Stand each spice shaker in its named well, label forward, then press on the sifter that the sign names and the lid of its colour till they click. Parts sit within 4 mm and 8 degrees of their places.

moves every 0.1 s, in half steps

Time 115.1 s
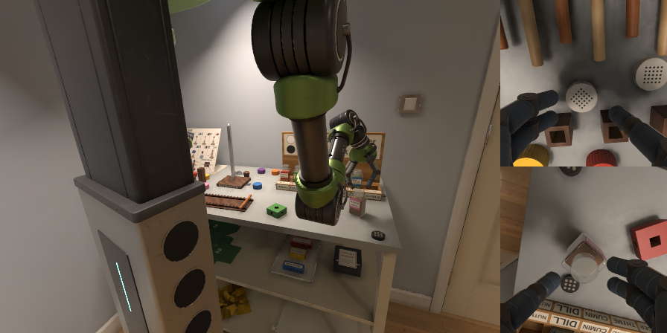C518 R597588444500600500400500504047t500468645i512531646m488531647e539570378 L399609554500600500417500556051t500535646i512467646m488467646e428566460

R501512506 L500530496499488498500
R500520504 L500544496499488498500
R501526502 L501542497t500495500i500504500m500504500
R499532498 L501530497i500505500
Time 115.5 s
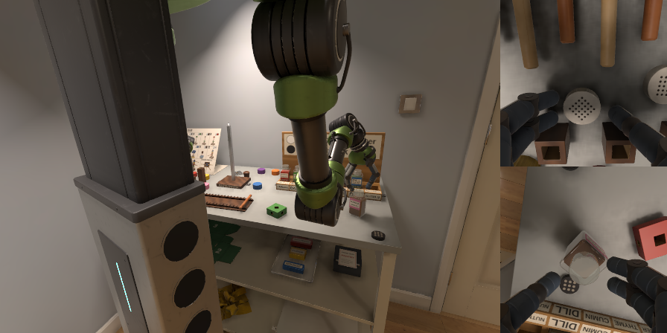C518 R597591445500600500400500504047t500468645i512531646m488531647e538570377 L399615554501600499414501551050t500534646i512467646m488467646e428566460

R501536497t500504500i500496500m500495500 L501516497t500495500m500505500
R500528496t500505500i500495500 Lt500494500i500505500m500505500
R501516497t500505500m500495500 Li500505500m500505500
Rt500505500i500495500m500495500 Lt500494500i500505500m500504500
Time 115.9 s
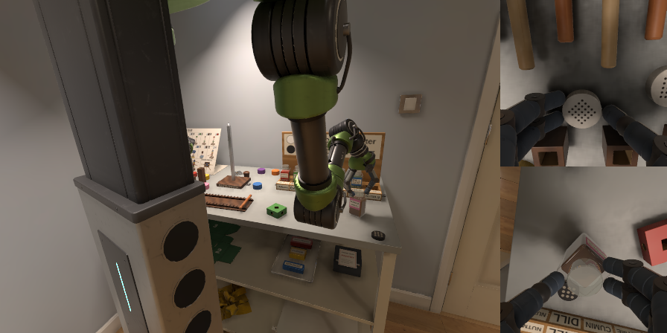C518 R597596445500600500400500504037t500472645i512527646m488526647e537571376 L399616554500600500414500551037t500528646i512474646m488474646e428566460

Rt500505500i500495500m500495500 Lt500494500i500505500m500504500
Rt500505500m500495500 Lt500499499i500505500m500504500
Rt500505500i500495500m500495500 Lt500498499i500501500m500501500
Rt500499500i500496500m500495500 Lt500495498i500503499m500502499
Rt500501500i500500501m500499500 L501500497t500492498m500502499
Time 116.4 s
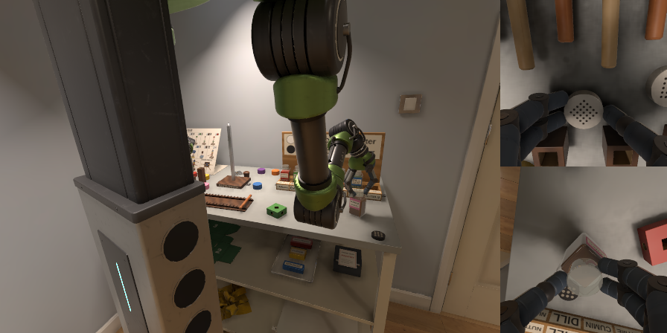C518 R597596445500600500400500504029t500476646i512522647m488522647e537571376 L399616554500600500414500551034t500527645i512476647m488476646e428566460

Rt500505499i500498500m500497499 L501490497m500503499
Rt500508498i500497499m500496499 L501478497i500503499
R499490498 L501456497t500495499i500504499
R498478496t500507498i500496499m500495499 L501442497
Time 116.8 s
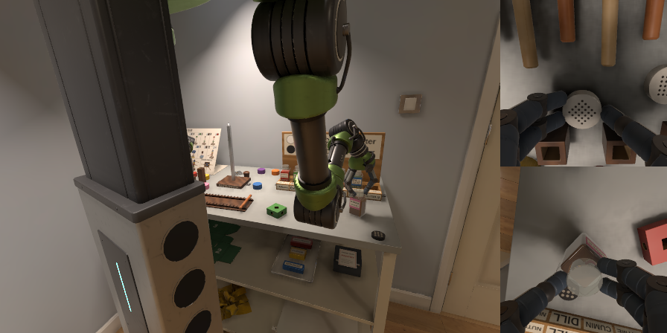C518 R597596445500600500400500504028t500477646i512522647m488522647e537571376 L399614554501600499414501551033t500525645i512475647m488475646e428566460

R499456498 L501448497
R501444497m500494498
R501450497 L498488496
hold
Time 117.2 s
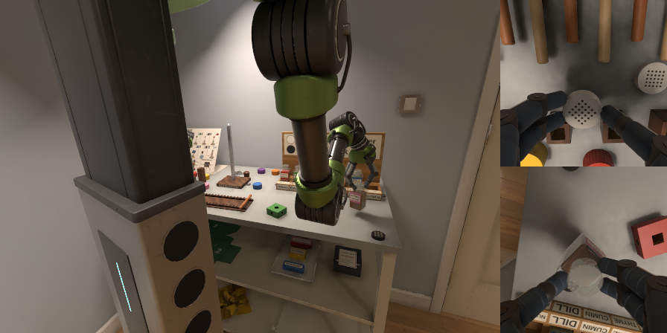C518 R597588445500600500400500504028t500477646i512522647m488522647e539570378 L399608554501600500414501551033t500525645i512475647m488475646e428566461

hold
hold
hold
R516490511501496502500 L517490484502502499500
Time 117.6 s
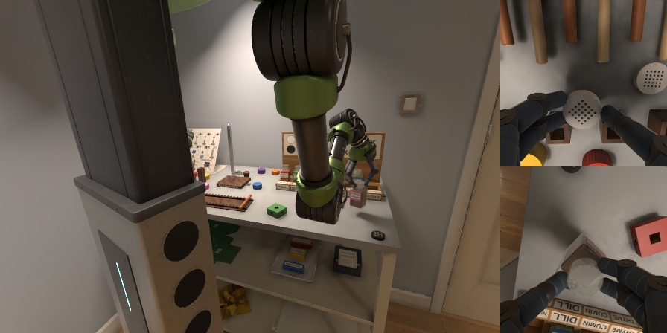C518 R597587445500600500400500504028t500477646i512522647m488522647e539569379 L399608554501600500414501551033t500525645i512475647m488475646e428566461

R533484525500490500500 L536482469503504501500
R554474544500482500500 L563474450503508501500
R571470556500476500500 L582468438500510500500
R584466570500472500500 L598462430500514500500
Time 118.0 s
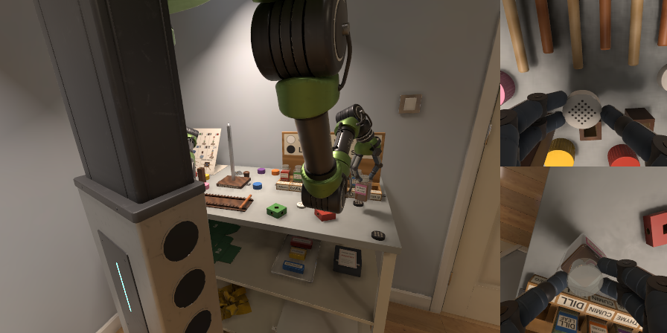C518 R606583452500600500400500494028t500477646i512522647m488522647e544566384 L409604547500600501416500555033t500525645i512475647m488475646e431569454

R589468578500470500500 L608460428502516499500
R591476587500468500500 L617462428502516499500
R589488592500468500500 L623466432502516499500
R581500593502468499500 L627470435499514498500
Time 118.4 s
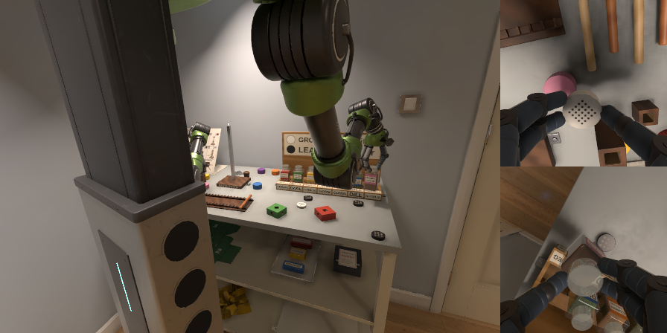C518 R621580467499600498403499476028t500477646i512522647m488522647e555555396 L429598536500600502422499562033t500525645i512475647m488475646e436573444

R570508589503470501500 L629472441499516498500
R553514579503474501500 L631474446499516498500
R539514568503478501500 L633476450500516500500
R525512550502484499500 L635478453500514500500
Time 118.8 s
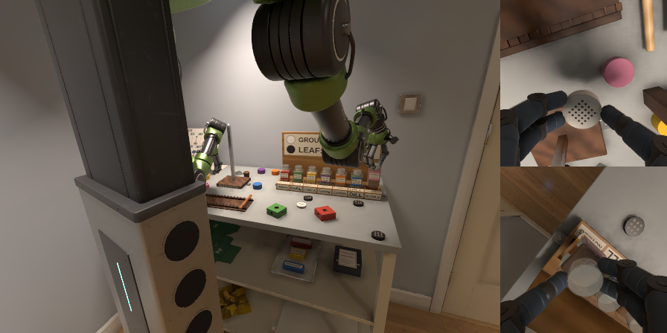C518 R629582479498600499407498463028t500477646i512522647m488522647e563543405 L448594528500600502427499568033t500525645i512475647m488475646e440574438

R515508535502488499500 L634480458500514500500
R506504519i500495498 L638480465499516498500
L638480471499516498500
L640480480499516498500
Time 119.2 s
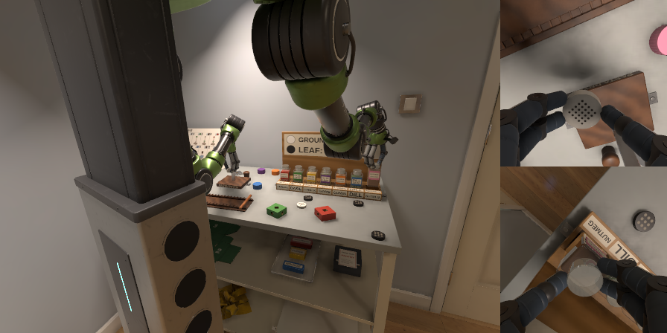C518 R631584484498600499409498458028t500477646i512522646m488522647e565539408 L474591521500600502434498575033t500525645i512475647m488475646e446574439

R499498498502500499500 L640480484500516500500
L642480490500516500500
L641480492500516500500
L641480497499516498500
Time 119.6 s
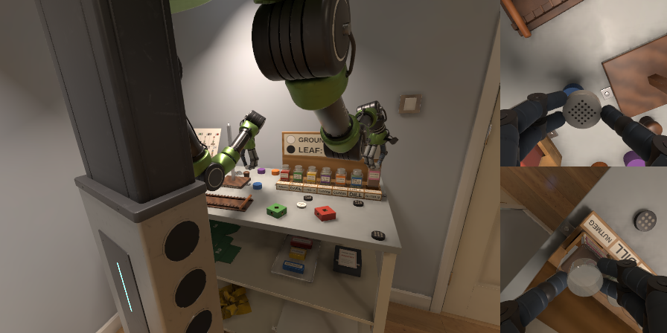C518 R632584484499600500409499458028t500477646i512522646m488522647e565539408 L497588520500600502441498581033t500525645i512475647m488475646e456570444

L640480499497516499500
L641480501497516499500
L640480504497516499500
L631482505499516498500
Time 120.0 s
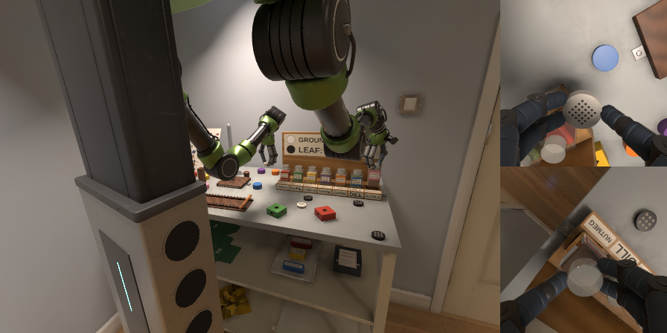C518 R632584484499600500409499458028t500477646i512522646m488522647e565539408 L521585521500600501449499586033t500525645i512475647m488475646e470564450

L620484504499514498500
L602486503499512498500
L582488503502510499500
L562490501
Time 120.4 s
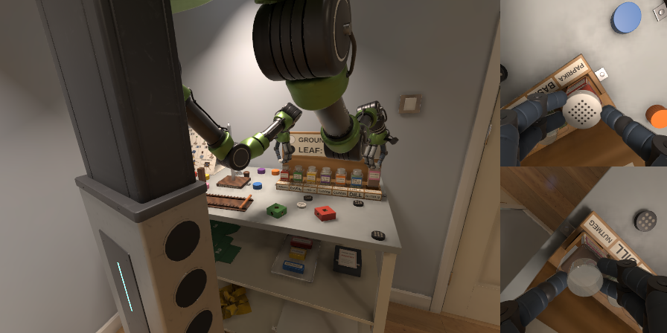C518 R632584484499600500409499458028t500477646i512522646m488522647e565539408 L536583521500600500454500589033t500525645i512475647m488475646e481556454

L542494501502506499500
L524496500
L509498500499502498500
hold
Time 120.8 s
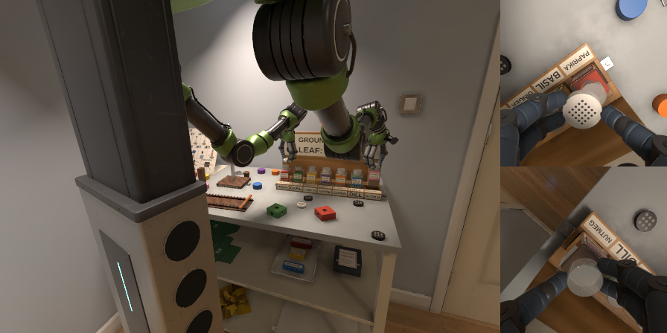C518 R632584484499600500409499458028t500477646i512522646m488522647e565539408 L542582522500600501457499590033t500525645i512475647m488475646e484553455

hold
hold
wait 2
R498496501 L496498500i500505499m500505499
R496496502
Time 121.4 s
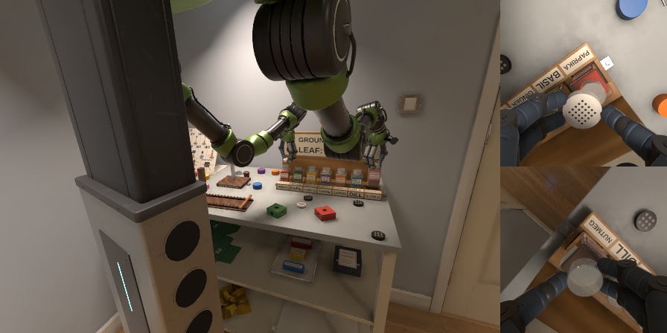C518 R632584484499600500409499458028t500477646i512522646m488522647e565539408 L542582522500600501456500590033t500525645i512475647m488475646e484553455

hold
hold
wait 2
R498504496502500499500
R498512495
